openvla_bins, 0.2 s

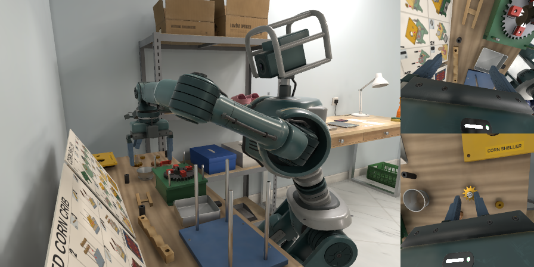R -329 63 1323, -28 96 4, -51 -18 84, 30. L -155 80 813, 2 97 23, 91 -11 40, 110. Base. Camera 455, -2 -98 -22

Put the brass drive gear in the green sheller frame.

126 142 132 128 128 128 71 128 128 128 128 128 128 255 128 128 128
